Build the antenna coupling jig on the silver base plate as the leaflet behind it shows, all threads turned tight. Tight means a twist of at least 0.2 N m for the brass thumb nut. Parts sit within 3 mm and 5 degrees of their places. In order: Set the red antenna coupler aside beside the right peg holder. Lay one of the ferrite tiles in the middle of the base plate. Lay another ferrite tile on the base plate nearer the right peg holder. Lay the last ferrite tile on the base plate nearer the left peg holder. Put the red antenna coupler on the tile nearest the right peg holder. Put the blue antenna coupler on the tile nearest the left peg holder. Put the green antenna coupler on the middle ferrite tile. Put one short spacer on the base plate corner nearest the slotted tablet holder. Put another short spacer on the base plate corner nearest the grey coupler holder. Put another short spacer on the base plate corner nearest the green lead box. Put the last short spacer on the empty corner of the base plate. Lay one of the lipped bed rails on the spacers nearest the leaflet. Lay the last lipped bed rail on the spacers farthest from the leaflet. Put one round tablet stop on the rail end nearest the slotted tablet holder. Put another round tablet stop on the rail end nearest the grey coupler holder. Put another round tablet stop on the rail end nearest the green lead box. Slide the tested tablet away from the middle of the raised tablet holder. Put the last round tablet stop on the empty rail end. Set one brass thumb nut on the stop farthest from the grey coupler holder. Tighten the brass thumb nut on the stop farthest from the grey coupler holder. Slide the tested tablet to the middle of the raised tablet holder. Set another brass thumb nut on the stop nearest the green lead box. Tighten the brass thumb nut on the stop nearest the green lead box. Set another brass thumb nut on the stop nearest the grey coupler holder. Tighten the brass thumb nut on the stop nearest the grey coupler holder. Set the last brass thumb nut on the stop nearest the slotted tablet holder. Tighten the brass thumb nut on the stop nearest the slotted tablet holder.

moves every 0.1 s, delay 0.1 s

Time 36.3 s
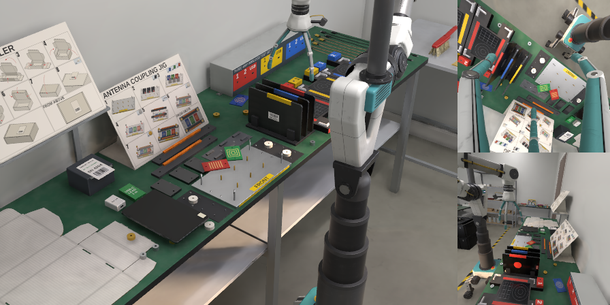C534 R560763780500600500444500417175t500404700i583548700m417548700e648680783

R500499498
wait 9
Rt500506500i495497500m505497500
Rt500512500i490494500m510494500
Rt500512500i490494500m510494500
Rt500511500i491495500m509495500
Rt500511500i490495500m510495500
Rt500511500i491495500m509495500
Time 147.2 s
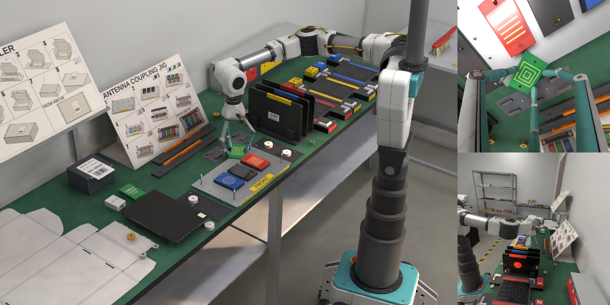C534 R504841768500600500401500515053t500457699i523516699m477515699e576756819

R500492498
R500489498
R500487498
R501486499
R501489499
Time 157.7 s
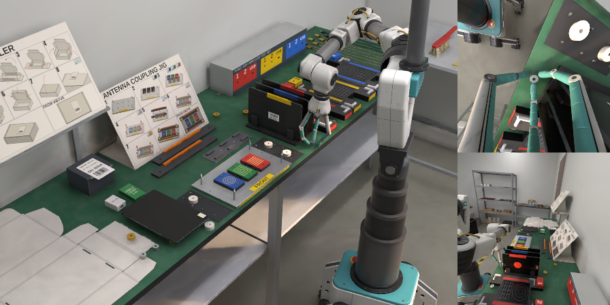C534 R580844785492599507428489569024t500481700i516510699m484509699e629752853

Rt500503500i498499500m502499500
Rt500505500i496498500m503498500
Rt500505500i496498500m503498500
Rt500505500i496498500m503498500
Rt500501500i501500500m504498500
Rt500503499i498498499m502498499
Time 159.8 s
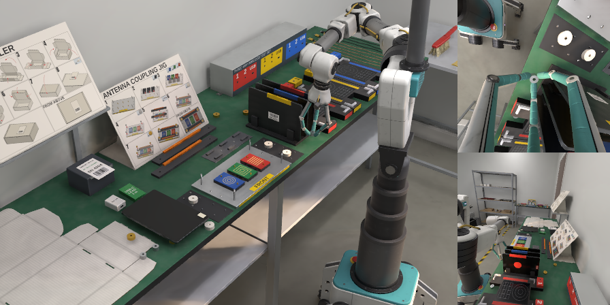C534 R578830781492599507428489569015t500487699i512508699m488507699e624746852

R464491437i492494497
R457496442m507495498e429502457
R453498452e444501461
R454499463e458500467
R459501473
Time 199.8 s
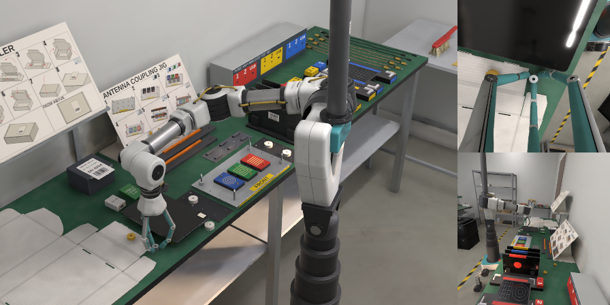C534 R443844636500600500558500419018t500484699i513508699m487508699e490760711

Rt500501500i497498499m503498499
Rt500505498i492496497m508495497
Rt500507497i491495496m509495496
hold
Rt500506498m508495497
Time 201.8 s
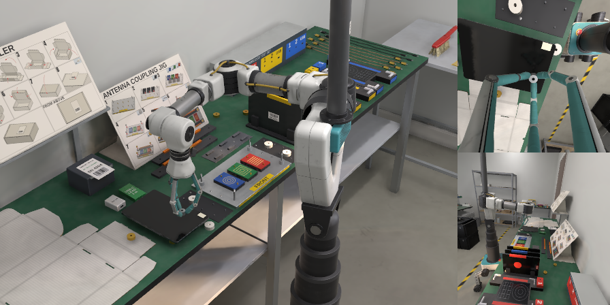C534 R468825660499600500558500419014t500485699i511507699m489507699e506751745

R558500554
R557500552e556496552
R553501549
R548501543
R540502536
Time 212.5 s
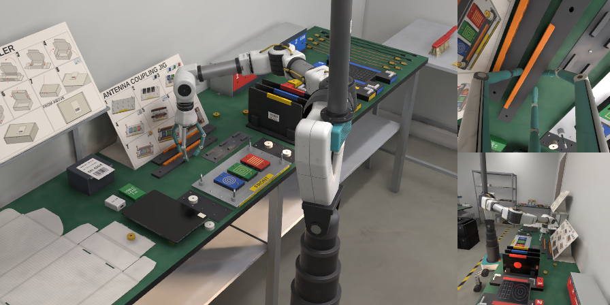C534 R461845763500600500579500438040t500467699i518515697m482515697e548754775

Rt500517497i495488498m506488498
Rt500515497i498489499m503488498
Rt500512498i501490499m499490499
Rt500511498i504492500m496492500
Rt500509498i504494500m496493500
Rt500509499i504495501m496494500
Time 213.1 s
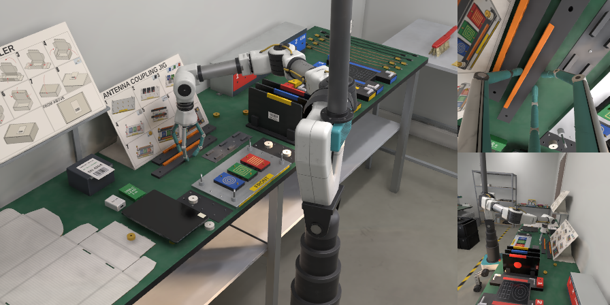C534 R461844763500600500579500438042t500466699i520514698m480514698e548754775

R501495499i504495500m496495500
R501490499i503494500m497494500
R501482499t500510498i503494500
R502473498t500509498i504495500m497495500
R508466495i504496500
R516460490t500508499m496496500
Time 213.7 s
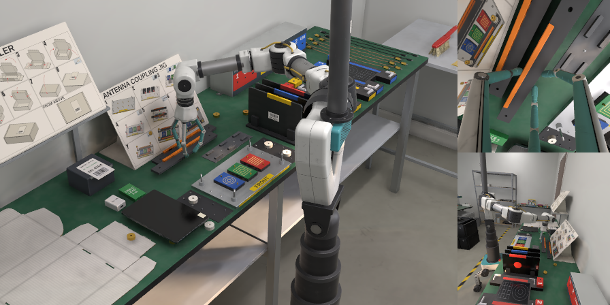C534 R461839763500600500579500438043t500465700i521514698m480514699e549752775

R528461484
R542467477t500510499i502494500m497494500
R551477472t500511498i501493500m498493500
R555486470e542492510
R553493471t500509498i502494500m498495500
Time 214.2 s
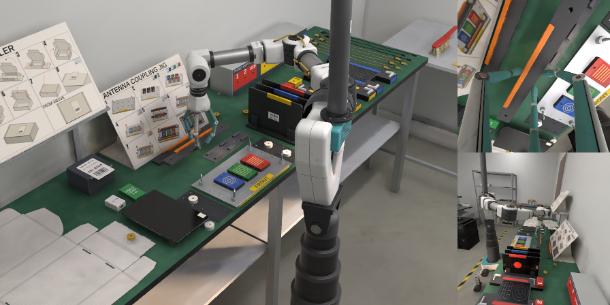C534 R475826756499600500579501438044t500466700i521514699m479514699e559747779

R548497473t500508498i503496499m497496499
R542500476t500507499i504497500m497497500
R536501479m497498500
R529502483t500512497i500494499m500494499
R523502487t500514497i497492499m502492499
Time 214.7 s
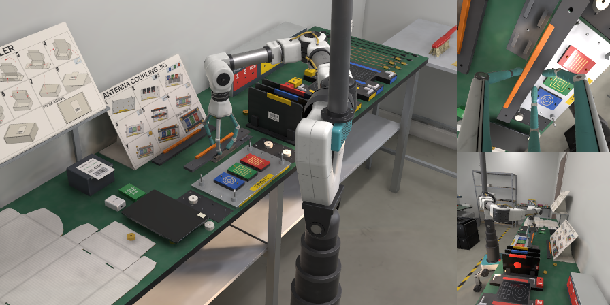C534 R493826746499600500579501438046t500466700i523515699m478515699e573745781

R516503490t500511498i498492499
R511503493t500511498i498491499m502491499
R507503495i499492499m501492499
R504503497t500511498i500492499m499493499
Rt500510498i501493499
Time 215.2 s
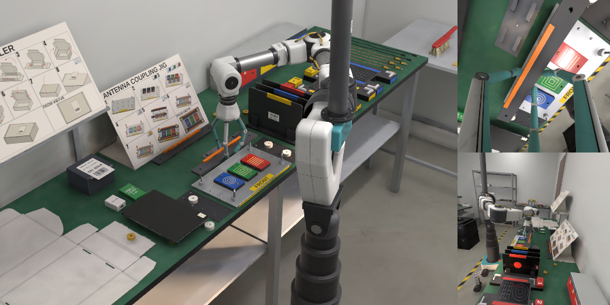C534 R499828743500600500579500438044t500466700i522514699m478514699e578746782

Ri501494499m499494499
hold
Rt500511498i500493499m500493499
Rt500512498i498491499m502491499
Rt500513497i498490498
hold
Ri499492499m501492499
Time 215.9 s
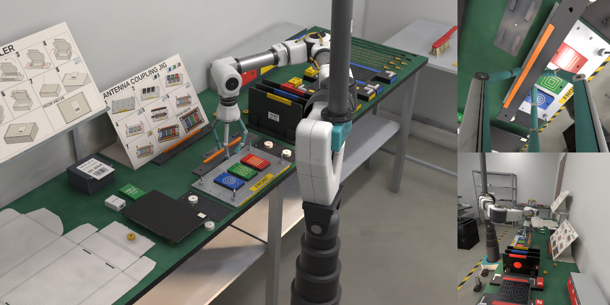C534 R499828743500600500579500438044t500466700i522514699m478514699e578746782

Rt500512498m500492499
R500499498499500499500
R500499499499500498500
R500500499498500497500
R500500500498500497500i500492499m500493499
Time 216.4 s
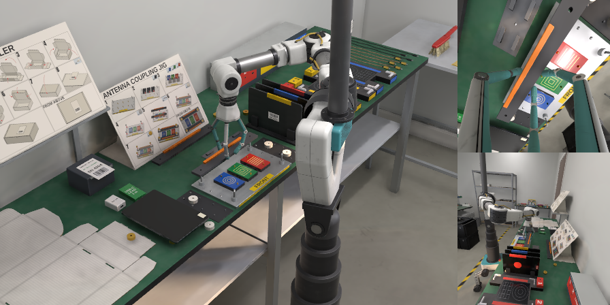C534 R499828743501600499579499438044t500465700i522514699m478513699e578746781

R500500500498500497500i500493499
R501500499498500497500
R501501499498500498500
R501502499
hold
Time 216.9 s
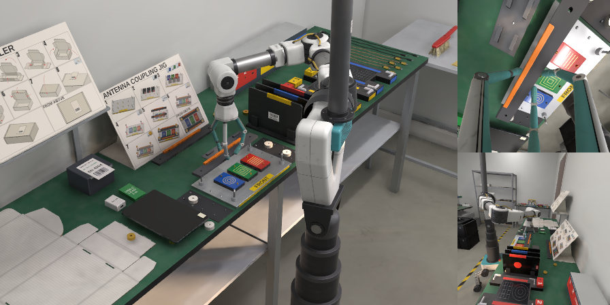C534 R499829743505600496578493438044t500465700i522514699m478513699e576747781

R501501499
hold
R501500498
R500500498
R500500498
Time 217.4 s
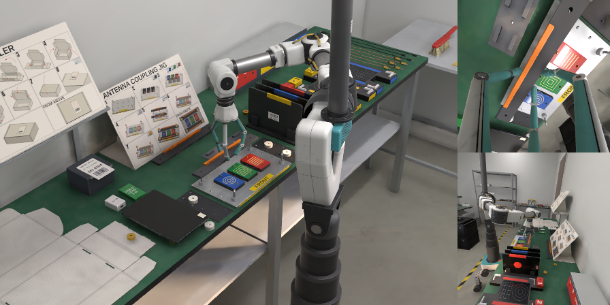C534 R499830743505600495578493438044t500465700i522514699m478513699e576747781

R500501499
R500501499
hold
hold
hold
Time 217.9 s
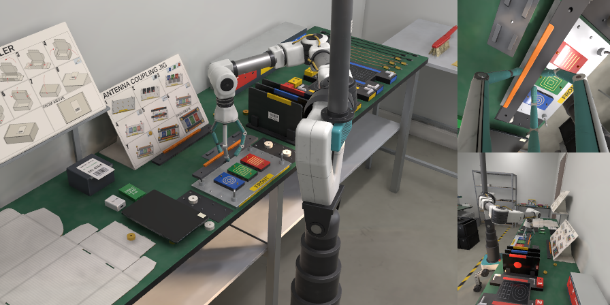C534 R499831743505600495578493438044t500465700i522514699m478513699e576747781

R501499499
R501500500
R501502500
R501502498
R501502496
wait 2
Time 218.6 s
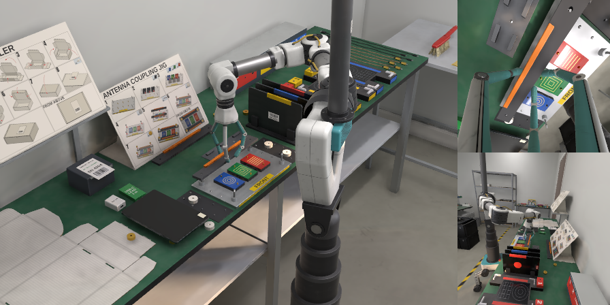C534 R500832743505600495578493438044t500465700i522514699m478513699e576748781

R501499499
R502499500
R501499500
R498499499
R498499499
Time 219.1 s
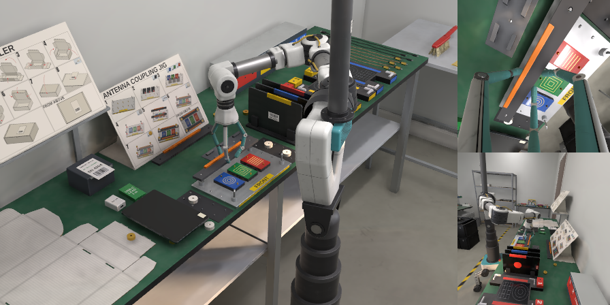C534 R500833743505600495578493438044t500465700i522514699m478513699e576748781

hold
R501500499
R502501499
hold
hold
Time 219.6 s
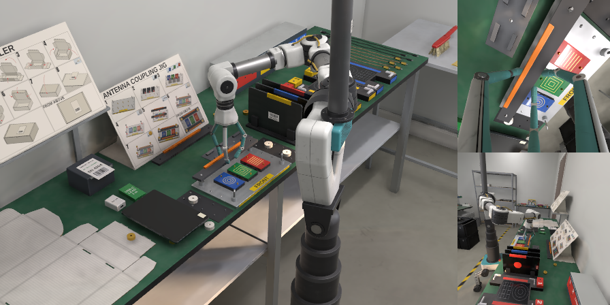C534 R499833743505600495578493438045t500465700i522514699m478514699e576748781

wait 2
R500499499
R500501499
R500503499
R501505499
R501505499
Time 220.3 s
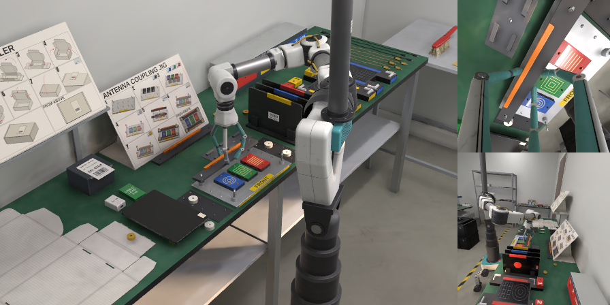C534 R499835743505600495578493438045t500465700i522514699m478514699e576749781

R501505498
R500505499
R500505499
R500503499
hold
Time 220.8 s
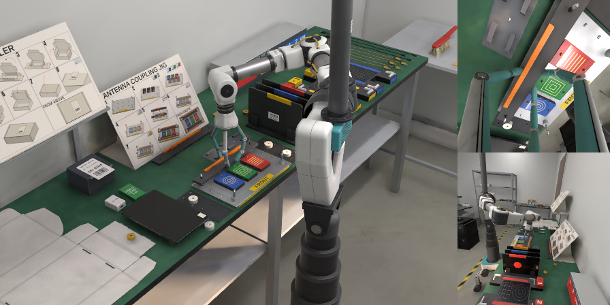C534 R499837743505600495578493438045t500465700i522514699m478514699e576749781

hold
hold
R501500499t500510498i500494499m500494499
Rt500503500i500498500m500498500
Rt500499500i501500500m499500500
Rt500499500i501501500m499501500
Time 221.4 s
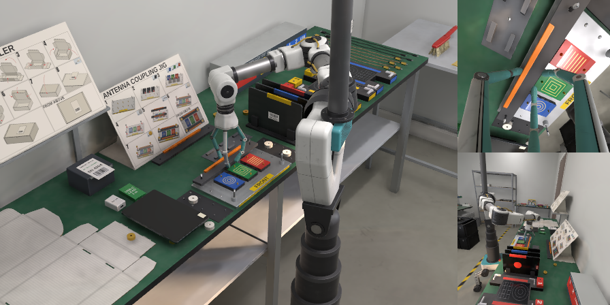C534 R500838743505600496578493438045t500465700i522514699m478514699e576750781

Rt500498500i502501500m498501500
Rt500498500i503501500m497501500
Rt500495500i508503500m492503500
Rt500494500i510505501m489505501
Rt500497500i509504501
